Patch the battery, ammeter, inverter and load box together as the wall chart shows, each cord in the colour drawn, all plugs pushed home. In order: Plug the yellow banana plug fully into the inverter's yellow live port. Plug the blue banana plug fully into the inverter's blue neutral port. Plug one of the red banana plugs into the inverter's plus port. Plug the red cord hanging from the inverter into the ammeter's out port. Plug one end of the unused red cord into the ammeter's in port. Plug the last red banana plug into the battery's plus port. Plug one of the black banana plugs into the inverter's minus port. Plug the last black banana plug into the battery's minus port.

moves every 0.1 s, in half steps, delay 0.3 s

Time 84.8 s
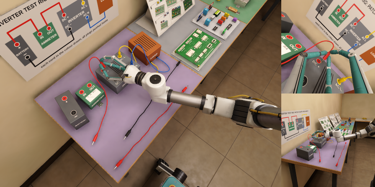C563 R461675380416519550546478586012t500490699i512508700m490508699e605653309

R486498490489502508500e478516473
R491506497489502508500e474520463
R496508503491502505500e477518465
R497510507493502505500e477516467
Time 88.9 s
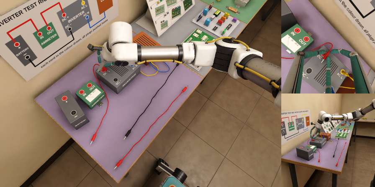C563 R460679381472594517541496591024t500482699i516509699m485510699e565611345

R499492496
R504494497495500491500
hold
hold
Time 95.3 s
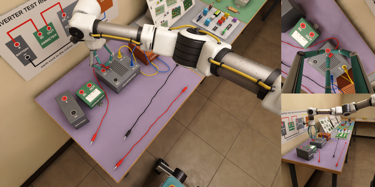C563 R460678379500600499540500592025t500481699i516510699m483509699e542600337

hold
hold
hold
hold
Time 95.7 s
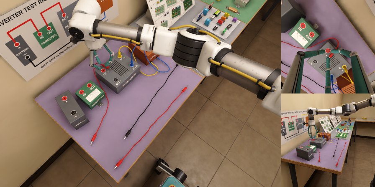C563 R460678379500600499540500592025t500481699i516510699m483509699e542600337

hold
hold
hold
hold
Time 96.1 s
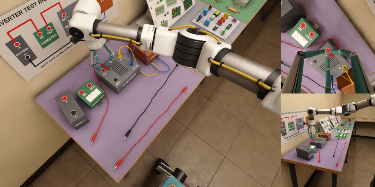C563 R460678379500600499540500592025t500481699i516510699m483509699e542600337

hold
hold
hold
hold
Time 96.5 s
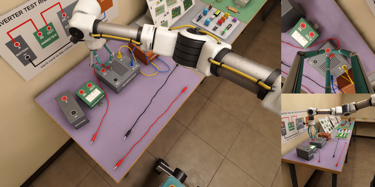C563 R460678379500600499540500592025t500481699i516510699m483509699e542600337

hold
hold
hold
hold
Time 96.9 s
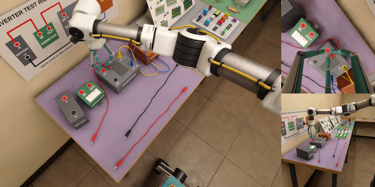C563 R460678379500600499540500592025t500481699i516510699m483509699e542600337

hold
hold
hold
hold
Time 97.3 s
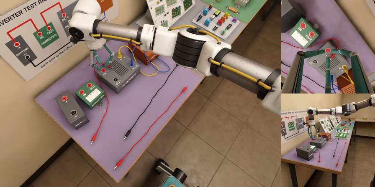C563 R460678379500600499540500592025t500481699i516510699m483509699e542600337

hold
hold
hold
hold
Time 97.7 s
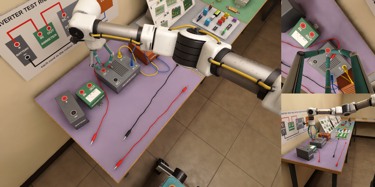C563 R460678379500600499540500592025t500481699i516510699m483509699e542600337

hold
hold
hold
hold
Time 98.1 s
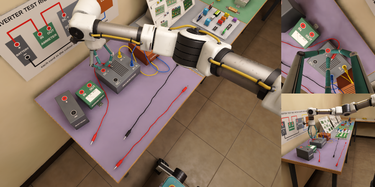C563 R460678379500600499540500592025t500481699i516510699m483509699e542600337

hold
hold
hold
hold
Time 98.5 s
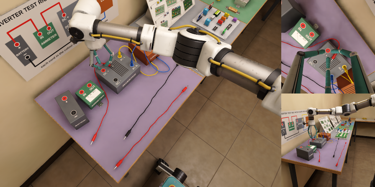C563 R460678379500600499540500592025t500481699i516510699m483509699e542600337

hold
hold
hold
hold
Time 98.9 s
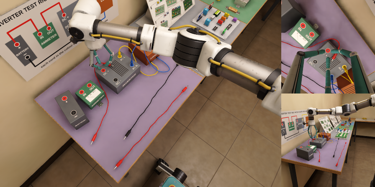C563 R460678379500600499540500592025t500481699i516510699m483509699e542600337

hold
hold
hold
hold
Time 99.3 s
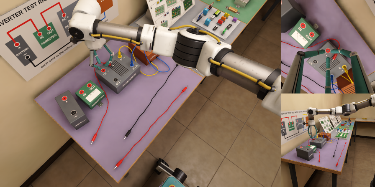C563 R460678379500600499540500592025t500481699i516510699m483509699e542600337

hold
hold
hold
hold
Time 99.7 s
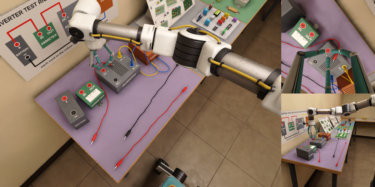C563 R460678379500600499540500592025t500481699i516510699m483509699e542600337

hold
hold
hold
hold
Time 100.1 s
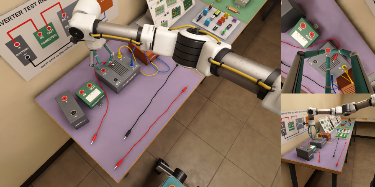C563 R460678379500600499540500592025t500481699i516510699m483509699e542600337

hold
hold
hold
hold
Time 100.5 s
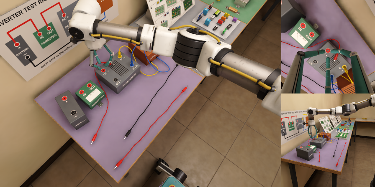C563 R460678379500600499540500592025t500481699i516510699m483509699e542600337

hold
hold
hold
hold
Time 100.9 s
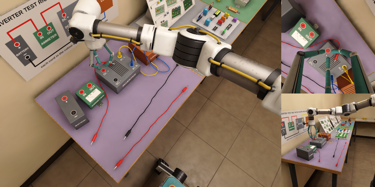C563 R460678379500600499540500592025t500481699i516510699m483509699e542600337

hold
hold
hold
hold
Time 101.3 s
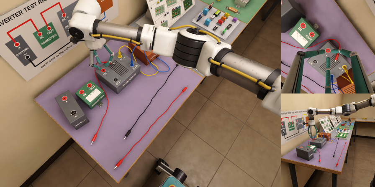C563 R460678379500600499540500592025t500481699i516510699m483509699e542600337

hold
hold
hold
hold
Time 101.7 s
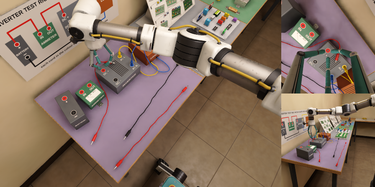C563 R460678379500600499540500592025t500481699i516510699m483509699e542600337

hold
hold
hold
hold
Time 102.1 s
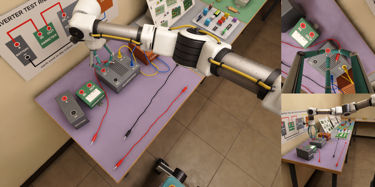C563 R460678379500600499540500592025t500481699i516510699m483509699e542600337

hold
hold
hold
hold
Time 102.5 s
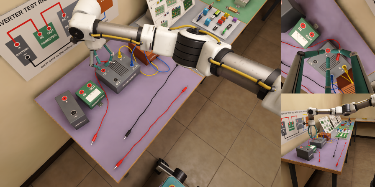C563 R460678379500600499540500592025t500481699i516510699m483509699e542600337

hold
hold
hold
hold
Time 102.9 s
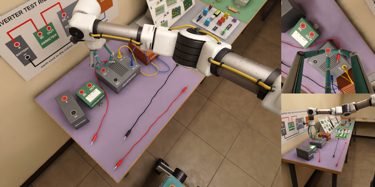C563 R460678379500600499540500592025t500481699i516510699m483509699e542600337

hold
hold
hold
hold
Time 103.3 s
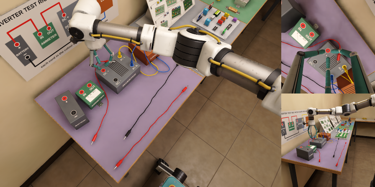C563 R460678379500600499540500592025t500481699i516510699m483509699e542600337

hold
hold
hold
hold
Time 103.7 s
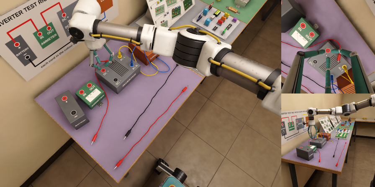C563 R460678379500600499540500592025t500481699i516510699m483509699e542600337

hold
hold
hold
hold
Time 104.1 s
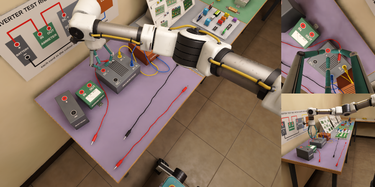C563 R460678379500600499540500592025t500481699i516510699m483509699e542600337

hold
hold
hold
hold
